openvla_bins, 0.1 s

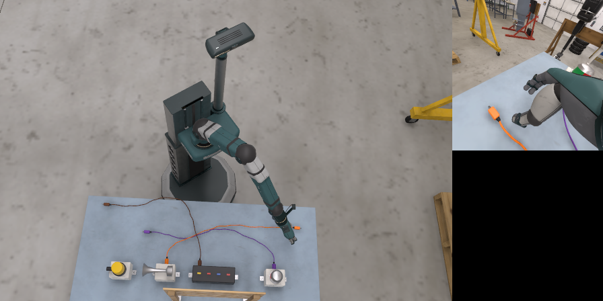R 354 444 2224, 30 25 92, 25 91 -33, 60, tips 15 9 124, 24 83 125, 7 84 125. Base. Camera 3116, 5 -41 -91

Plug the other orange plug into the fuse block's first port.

136 122 133 123 120 118 159 128 128 128 128 128 128 128 128 128 128 128 128
